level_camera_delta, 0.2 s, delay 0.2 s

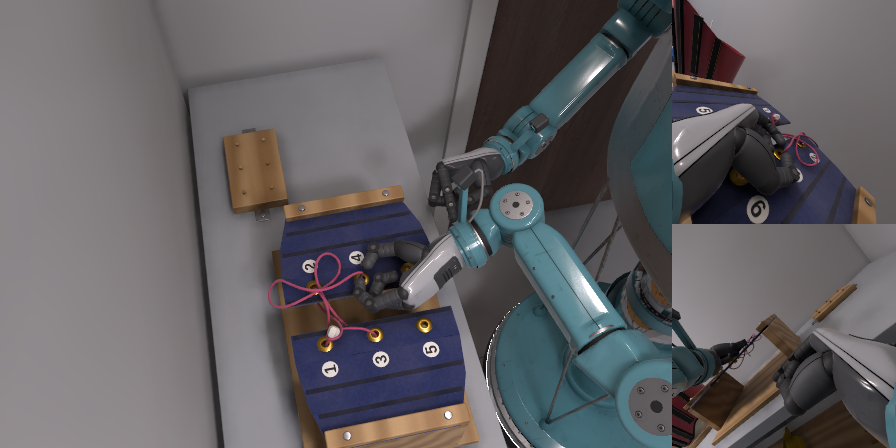R 153 862 540, -21 0 -98, -98 -1 21, 0, tips 21 44 80, 18 47 124, 6 44 74. L 4 787 402, -91 35 24, 26 0 97, 6, tips 17 -32 105, 18 -61 108, 6 -44 70. Base. Camera 1674, -2 85 52, 100 3 0

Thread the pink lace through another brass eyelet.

R500500500t500500500i500501500m500500500 L529490498503510506510t500506501i499494500m499500504
